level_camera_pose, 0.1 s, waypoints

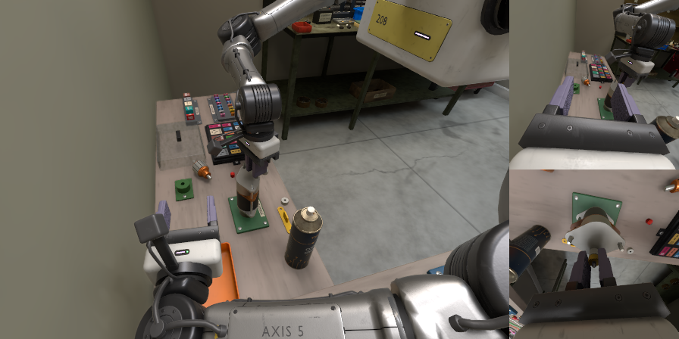R 15 414 443, 0 100 0, -58 0 81, 16. L -98 323 241, -15 0 99, 99 0 15, 62. Base. Camera 591, 2 69 73, 100 -3 0
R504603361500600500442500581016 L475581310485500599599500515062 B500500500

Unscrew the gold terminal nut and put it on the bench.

R504603361500600500400500506000 L475581310485500599599499515062
